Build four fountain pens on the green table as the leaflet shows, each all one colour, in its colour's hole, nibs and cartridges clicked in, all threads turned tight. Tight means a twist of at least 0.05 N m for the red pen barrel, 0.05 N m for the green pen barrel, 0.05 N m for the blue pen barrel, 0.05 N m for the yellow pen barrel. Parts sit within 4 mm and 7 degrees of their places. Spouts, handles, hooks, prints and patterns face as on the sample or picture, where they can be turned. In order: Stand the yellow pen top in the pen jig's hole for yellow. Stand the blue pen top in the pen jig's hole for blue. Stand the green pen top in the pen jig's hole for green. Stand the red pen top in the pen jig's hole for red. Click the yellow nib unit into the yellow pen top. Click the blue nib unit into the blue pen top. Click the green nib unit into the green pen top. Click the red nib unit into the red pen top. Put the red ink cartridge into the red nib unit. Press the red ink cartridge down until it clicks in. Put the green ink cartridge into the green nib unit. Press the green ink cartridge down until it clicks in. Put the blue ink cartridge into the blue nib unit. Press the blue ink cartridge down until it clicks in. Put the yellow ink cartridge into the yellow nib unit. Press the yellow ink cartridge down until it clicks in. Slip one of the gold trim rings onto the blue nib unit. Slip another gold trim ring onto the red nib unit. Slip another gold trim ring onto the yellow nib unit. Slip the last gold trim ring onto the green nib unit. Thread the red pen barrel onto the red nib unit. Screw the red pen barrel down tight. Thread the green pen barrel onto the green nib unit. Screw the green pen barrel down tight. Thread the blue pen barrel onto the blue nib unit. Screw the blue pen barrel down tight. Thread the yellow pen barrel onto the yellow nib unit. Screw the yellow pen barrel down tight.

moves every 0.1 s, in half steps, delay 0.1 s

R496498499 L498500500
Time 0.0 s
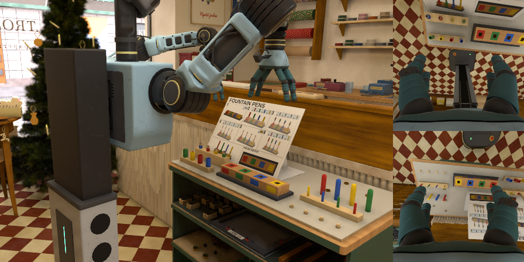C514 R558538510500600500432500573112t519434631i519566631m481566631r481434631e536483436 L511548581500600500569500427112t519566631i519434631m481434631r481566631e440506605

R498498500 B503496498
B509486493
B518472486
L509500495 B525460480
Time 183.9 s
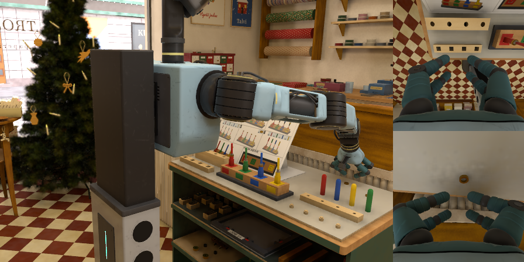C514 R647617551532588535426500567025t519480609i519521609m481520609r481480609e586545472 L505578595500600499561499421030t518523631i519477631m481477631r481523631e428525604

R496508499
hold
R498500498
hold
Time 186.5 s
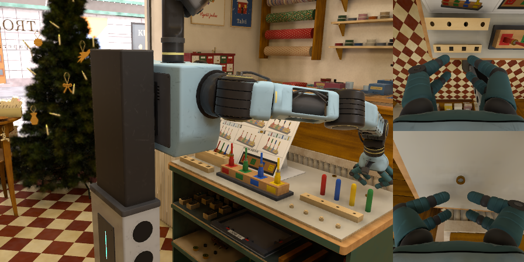C514 R653618523521595523426500567025t519480609i519521609m481520609r481480609e591541457 L505578595500600499561499421030t518523631i519477631m481477631r481523631e429525604

R498514498
hold
hold
hold
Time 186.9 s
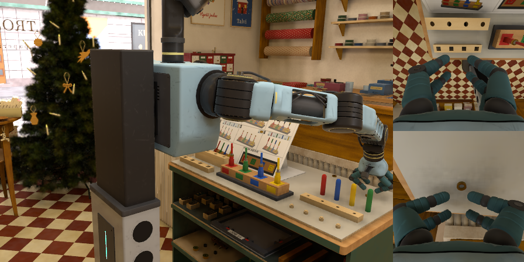C514 R653620523521595523426500567025t519480609i519521609m481520609r481480609e591542458 L505578595500600499561499421030t518523631i519477631m481477631r481523631e429525604

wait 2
R494506501
R491514503
R489522504
R493522503
R496520501
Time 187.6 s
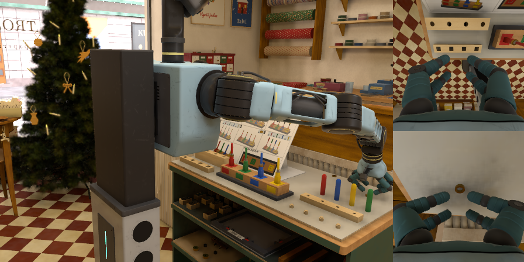C514 R652622524521595523426500567025t519480609i519521609m481520609r481480609e590544459 L505578595500600499561499421030t518523631i519477631m481477631r481523631e429525604

R496514499
R496508497
Rt500500501i500500501
hold
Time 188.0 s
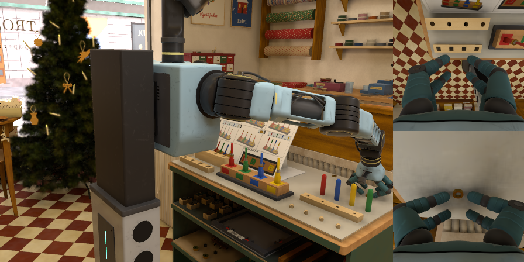C514 R652624524521595523426500567025t519480608i519521608m481520609r481480609e590545460 L505578595500600499561499421030t518523631i519477631m481477631r481523631e429525604

hold
R498504498t500504501i500496501m500495500r500505500
hold
Rt500505500i500495500m500495500r500505500
Rt500505500i500495500m500495500r500505500
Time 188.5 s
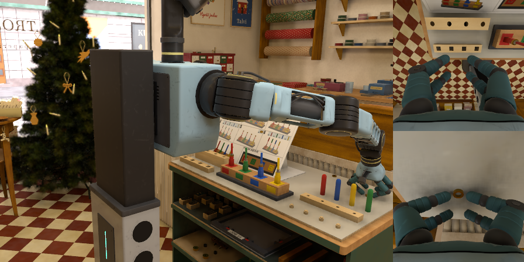C514 R652624524521595523426500567019t519482609i519518609m481516609r481484609e590545460 L505578595500600499561499421030t518523631i519477631m481477631r481523631e429525604

Rt500505500i500495500m500495500r500505500
Rt500505500i500495500m500495500r500505500
Rt500505500i500495500m500495500r500505500
Rt500505500m500495500r500505500
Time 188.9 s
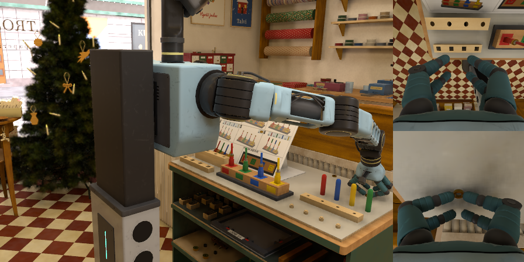C514 R652624524521595523426500567010t519488609i519513609m481511609r481489609e590545460 L505578595500600499561499421030t518523631i519477631m481477631r481523631e429525604

Rt500499500i500501500m500495500r500505500
Rm500495500r500505500
Rt500501499i500499499m500500499r500500499
Rt500503500i500496499m500498498r500502498
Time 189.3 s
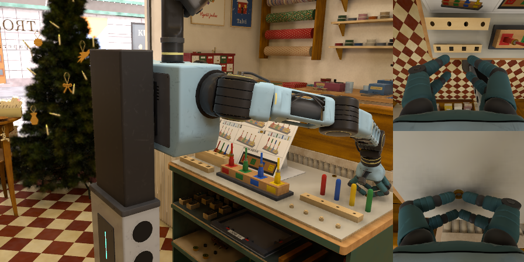C514 R652625524521595523426500567009t519488608i519513608m481507609r481493609e590545460 L505578595500600499561499421030t518523631i519477631m481477631r481523631e429525604

R498500498t500504500m500498497r500502497
R498496498
R498492498
R498486500t500502499
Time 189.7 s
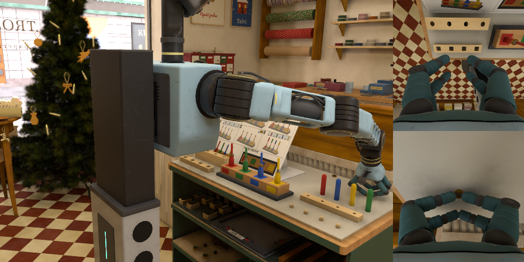C514 R652624524521595523426500567006t519490609i519512608m481507608r481494608e590544460 L505578595500600499561499421030t518523631i519477631m481477631r481523631e429525604

R498476498
R498468498t500502499i500496498m500497499r500503499
R496450497
R498428500
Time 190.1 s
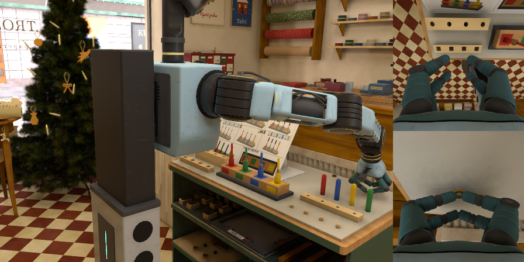C514 R652619524521595523426500567006t519490609i519512609m481506608r481494608e591542458 L505578595500600499561499421030t518523631i519477631m481477631r481523631e429525604

R498404498
R498388498
R496380497
R494378497
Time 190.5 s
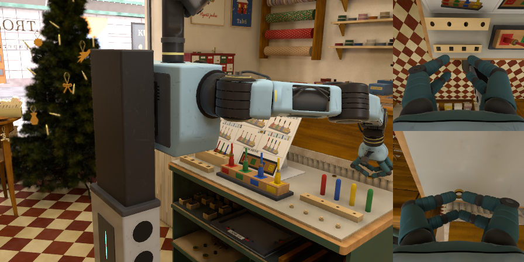C514 R652602524522595523426500567006t519490609i519512609m481506608r481494608e592533453 L505578595500600499561499421030t518523631i519477631m481477631r481523631e429525604

R480390499500496502500
R460410498500492502500
R427436501500486500500e498460457
R393464502500480500500e496466445
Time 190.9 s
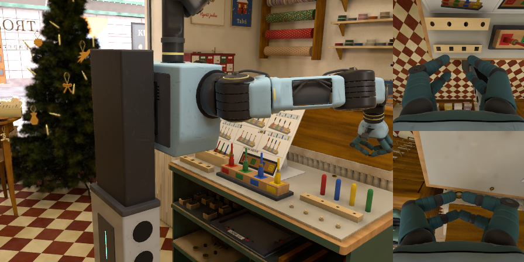C514 R646586524521595524424500565006t519490609i519512609m481506608r481494608e592526447 L505578595500600499561499421030t518523631i519477631m481477631r481523631e429525604

R364484502500474500500
R348496501500472502500
R340500502500470502500
R338500504499470504500
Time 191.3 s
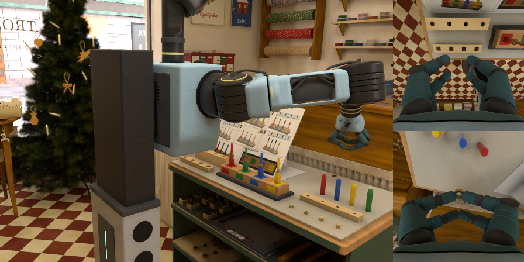C514 R623584525518595527415501553006t519490609i519512609m481506608r481494608e591522437 L505578595500600499561499421030t518523631i519477631m481477631r481523631e429525604

R336502504499468504500
R338500504499468504500
R340502502500468502500e498490500
R342502503500470502500e500488510
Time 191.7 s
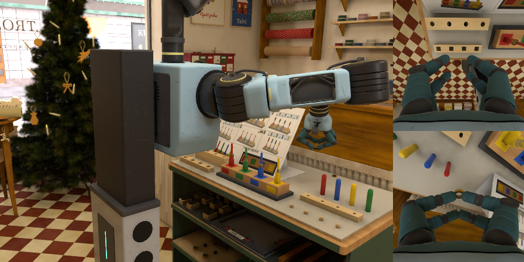C514 R596584526512595529407501537006t519490609i519512609m481506608r481494608e591521434 L505578595500600499561499421030t518523631i519477631m481477631r481523631e429525604

R358502501500472502500e501490518
R380504502500478502500e503492523
R415508501500484502500e503496521
R447514500499490504500e501498518
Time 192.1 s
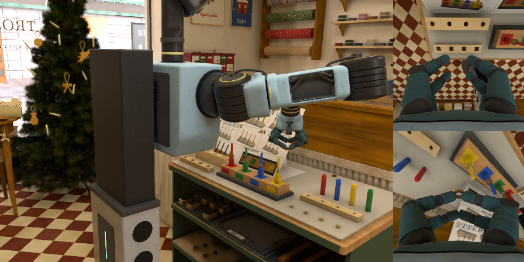C514 R575584527509595531403501524006t519490609i519512609m481506608r481494608e591519437 L505578595500600499561499421030t518523631i519477631m481477631r481523631e429525604

R474516498e503506507
R490514497t500503498i500496498e501506504
R496508497
R498504498
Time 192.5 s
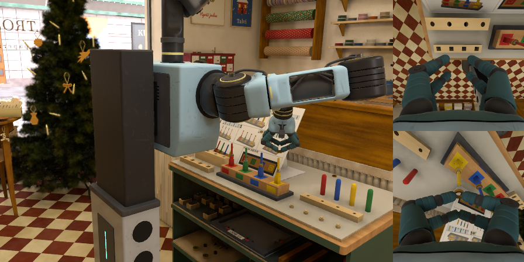C514 R572587527507595530402500522006t519490609i519512609m481506608r481494608e591520438 L505578595500600499561499421030t518523631i519477631m481477631r481523631e429525604

hold
hold
hold
R498500498
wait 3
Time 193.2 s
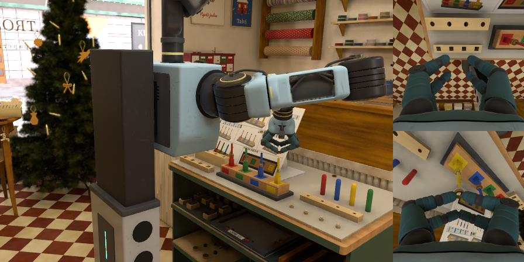C514 R572587527506595531402500522006t519490609i519512609m481506608r481494608e591520438 L505578595500600499561499421030t518523631i519477631m481477631r481523631e429525604

hold
R500500500
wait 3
R499508496
R497518493500498498500
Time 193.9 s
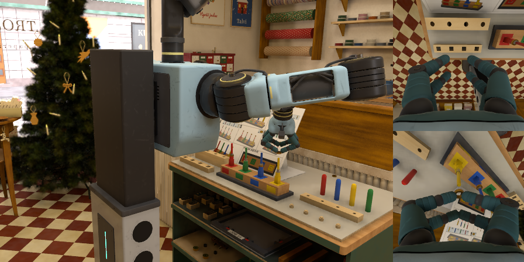C514 R572587527506595531402500522006t519490609i519512609m481506608r481494608e591520439 L505578595500600499561499421030t518523631i519477631m481477631r481523631e429525604

R497526493
R499530496
R501534496
R500536498
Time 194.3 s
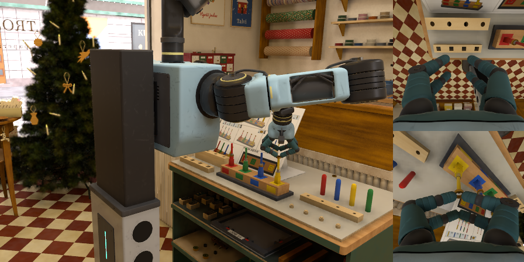C514 R572592526507595531402500521006t519490609i519512609m481506608r481494608e591522439 L505578595500600499561499421030t518523631i519477631m481477631r481523631e429525604

R498536498
R500536498
R500536498
R500536498
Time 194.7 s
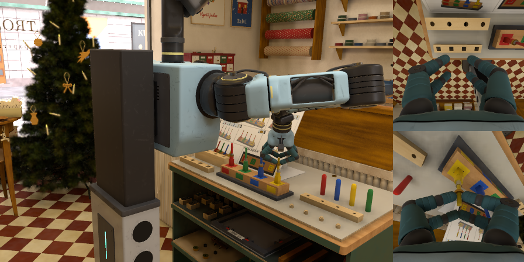C514 R572599526507595530402500521006t519490609i519512609m481506608r481494608e592525440 L505578595500600499561499421030t518523631i519477631m481477631r481523631e429525604

R498532498
R498526498
hold
hold
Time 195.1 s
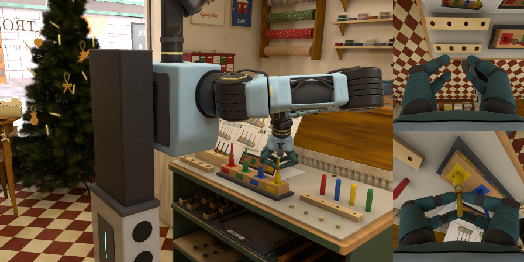C514 R572601527507595531402501521007t519490607i519513607m481506608r481494608e592526441 L504578595501600500561499421030t518523631i519477631m481477631r481523631e429524604

R503518496
hold
R501518496502502500500
hold
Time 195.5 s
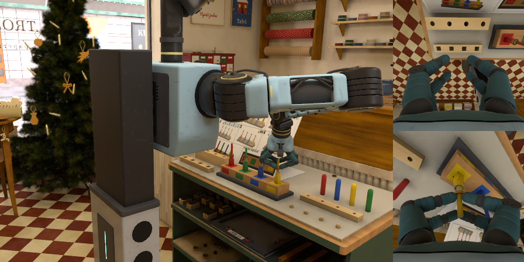C514 R572602527507595530402500521007t519490607i519513607m481506608r481494608e592526441 L505578595500600499561499421030t518523631i519477631m481477631r481523631e429524605

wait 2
R500510498
R501504496e501494496
R501498496
R501494496
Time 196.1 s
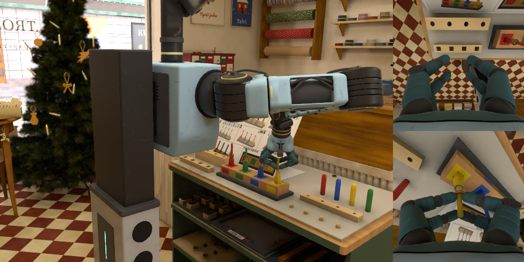C514 R572601526507595530402500521007t519490607i519513608m481506608r481494608e592525441 L505578595500600499561499421030t518523631i519477631m481477631r481523631e429524605

R500494498
R500494498
hold
R498496498
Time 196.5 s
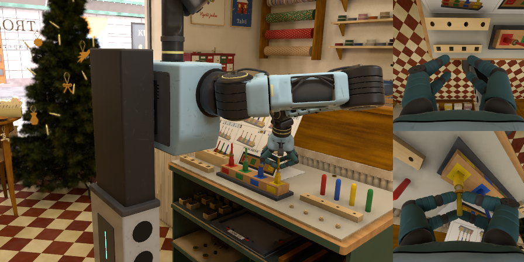C514 R572601526507595531402500522006t519490609i519513609m481506608r481494608e592525441 L505578595500600499561499421030t518523631i519477631m481477631r481523631e429524604

hold
hold
Ri500495496
hold
hold
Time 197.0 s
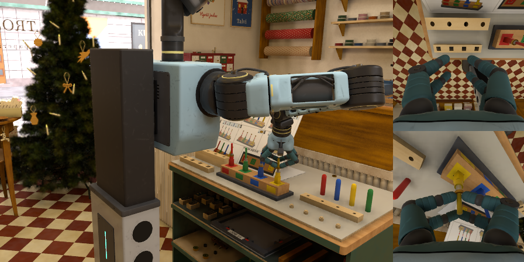C514 R572600526507595531402500522006t519490609i519512609m481506608r481494608e592525440 L505578595500600499561499421030t518523631i519477631m481477631r481523631e429524604

R500500498
R500502498
R502504498
R500506498
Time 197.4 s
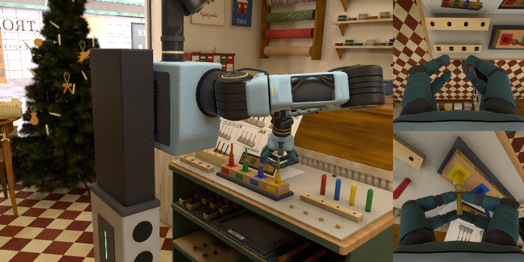C514 R572600526507595531402500522006t519490609i519512609m481506608r481494608e592525440 L505578595500600499561499421030t518523631i519477631m481477631r481523631e429524604

R500506498
R498508498
R498510500
R500512500
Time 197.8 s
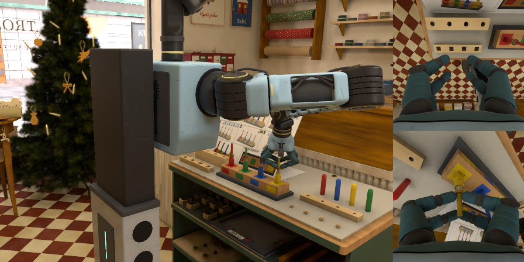C514 R572601526507595531402500522006t519490608i519512608m481506608r481494608e592525441 L505578595500600499561499421030t518523631i519477631m481477631r481523631e429524604

hold
R500510498
hold
hold
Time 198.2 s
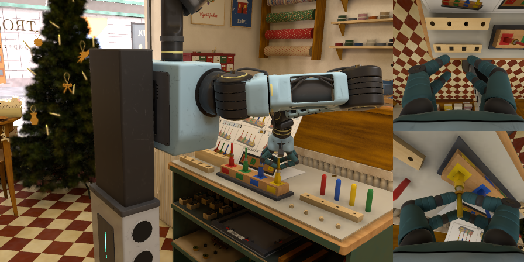C514 R572601527507595530402500522007t519490608i519513607m481506608r481494608e592526441 L505578595500600499561499421030t518523631i519477631m481477631r481523631e429524604

R500506498
R500504500
R502502500
R502502502
R502504502
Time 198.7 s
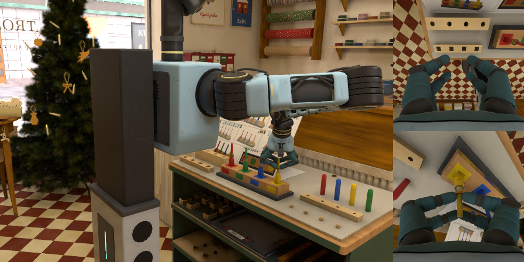C514 R572601527507595530402500522007t519490608i519513608m481506608r481494608e592526441 L505578595500600499561499421030t518523631i519477631m481477631r481523631e429524604

Ri500495499
R500504502
R502506502
hold
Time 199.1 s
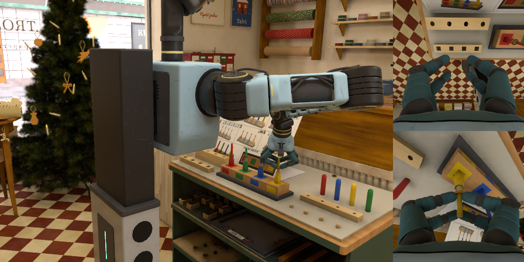C514 R572601527507595531402500522007t519490608i519513608m481506608r481494608e592526441 L505578595500600500561499421030t518523631i519477631m481477631r481523631e429524604

R500508500
hold
hold
R501506496
R499504494
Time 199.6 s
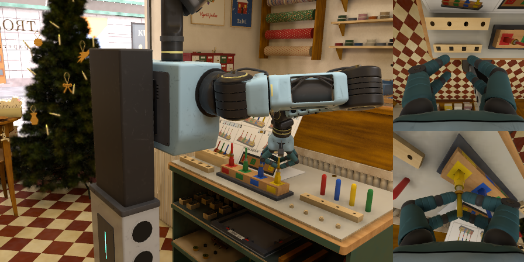C514 R572601527507595530402500522007t519490608i519512608m481506608r481494608e592526442 L505578595500600499561499421030t518523631i519477631m481477631r481523631e429524604

R499502494
R499500494
R499500496
hold
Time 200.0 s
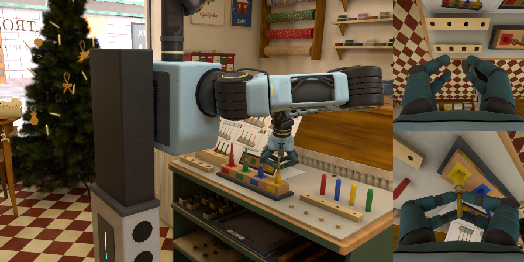C514 R572601527507595531402500522006t519490609i519512608m481506608r481494608e592526441 L505578595500600499561499421030t518523631i519477631m481477631r481523631e429524604

hold
Rt500502499i500498499m500499499r500501499
Rt500500499i500500499m500499500r500499500
Rt500498500i500502500m500502500r500498500
Rt500495500i500505500m500504500r500496500
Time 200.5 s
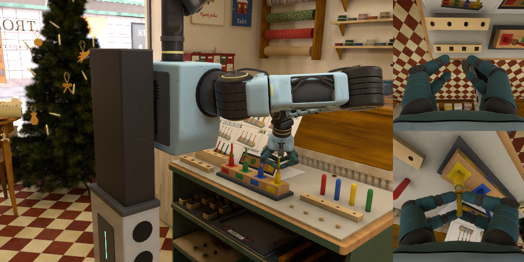C514 R572601527507595531402500522007t519490608i519512608m481507609r481493609e592526441 L505578595500600499561499421030t518523631i519477631m481477631r481523631e429524604

Rt500489501i500511501m500513500r500488500
Rt500491500i500509500r500488500
Rt500495500i500504500m500510500
Rm500505500r500495500
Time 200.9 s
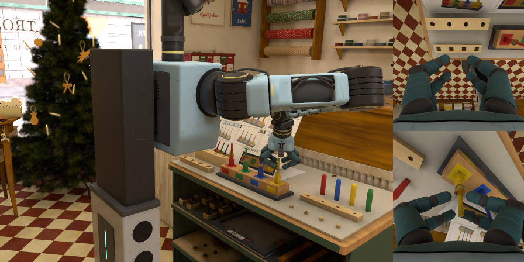C514 R572601527507595531402500522025t519480609i519521609m481517609r481483609e592526441 L505578595500600499561499421030t518523631i519477631m481477631r481523631e429524604

R498496498
R498490498
R498486498
R498486498
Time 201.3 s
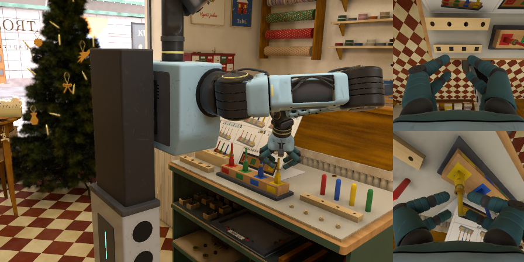C514 R572600527507595531402500522025t519480609i519521609m481520609r481480609e592525440 L505578595500600499561499421030t518523631i519477631m481477631r481523631e429524604

R500488498
R500490498
hold
hold
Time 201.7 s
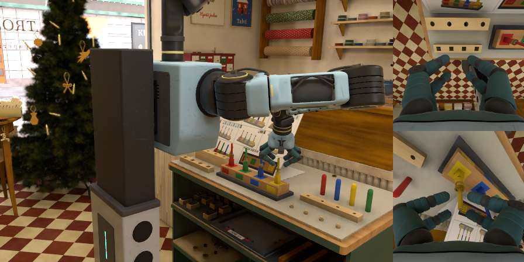C514 R572599526507595531402500522025t519480609i519521609m481521609r481479609e592525440 L505578595500600499561499421030t518523631i519477631m481477631r481523631e429524604

hold
R498498500
hold
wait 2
R498500498496490501500
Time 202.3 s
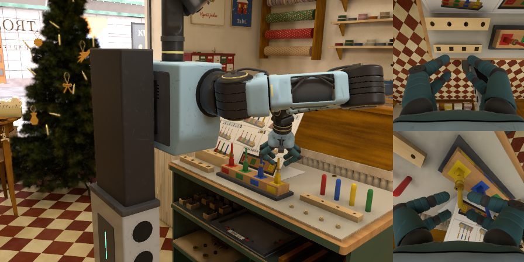C514 R572598527507595531402500522025t519480609i519521609m481521609r481479609e592525440 L505578595500600499561499421030t518523631i519477631m481477631r481523631e429524604

R496500497490480502500
R494502499479464503500
R492504501469452501500
R490506502464442499500
